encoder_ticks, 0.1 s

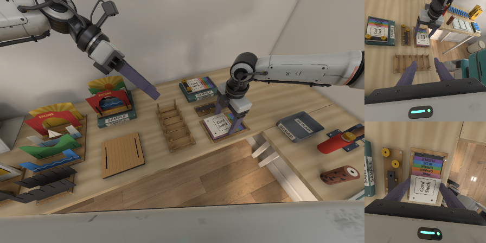R joints 94 39 -108 98 -91 76 -50, 475 -200 40, 2 -5 -100, -95 -33 0, 100. L joints 106 44 -105 90 -40 66 -29, 469 76 223, -15 -65 -74, -86 -29 42, 60. Torso joints 344. Base. Head -2 54. Camera 143 -3 504, 59 -2 -81, -4 -100 0
3118,2494,818,3165,1007,2915,1480,100,3257,2544,851,3074,1595,2802,1722,60,344,0,0,2048,2021,2660

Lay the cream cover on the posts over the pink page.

3110,2492,816,3163,1001,2908,1480,97,3257,2544,851,3074,1595,2802,1723,60,344,0,0,2048,2020,2660
